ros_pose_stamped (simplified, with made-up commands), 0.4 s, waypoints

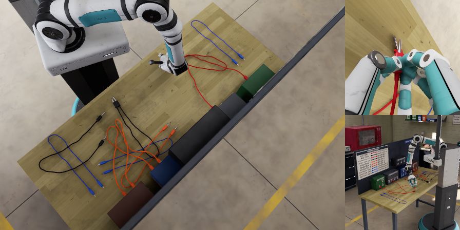R 93 404 67, -61 1 -80, -23 95 19, 2, tips 0 -7 143, 10 -3 144, 4 5 142, -3 13 146, -15 -9 146. Base. Camera 759 124 1351, -27 15 -95, 37 93 4
pose: {position: {x: 0.0927, y: 0.4041, z: 0.0675}, orientation: {x: 0.141, y: -0.937, z: -0.052, w: 0.316}}
gripper: {position: 0.0015}
thumb: {thumb_x: 0.0000, thumb_y: -0.0065, thumb_z: 0.1434}
index: {index_x: 0.0101, index_y: -0.0032, index_z: 0.1443}
middle: {middle_x: 0.0036, middle_y: 0.0048, middle_z: 0.1423}
ring: {ring_x: -0.0034, ring_y: 0.0133, ring_z: 0.1462}
little: {little_x: -0.0149, little_y: -0.0091, little_z: 0.1457}
base: {forward: 0.0000, left: 0.0000, turn_left: 0.000}

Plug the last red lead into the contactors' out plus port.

pose: {position: {x: 0.0982, y: 0.3933, z: 0.0778}, orientation: {x: 0.175, y: -0.961, z: -0.103, w: 0.187}}
gripper: {position: 0.0000}
thumb: {thumb_x: 0.0000, thumb_y: 0.0036, thumb_z: 0.1370}
index: {index_x: -0.0074, index_y: 0.0027, index_z: 0.1321}
middle: {middle_x: -0.0054, middle_y: -0.0065, middle_z: 0.1320}
ring: {ring_x: 0.0059, ring_y: -0.0080, ring_z: 0.1310}
little: {little_x: 0.0041, little_y: 0.0022, little_z: 0.1326}
base: {forward: 0.0001, left: 0.0000, turn_left: 0.000}
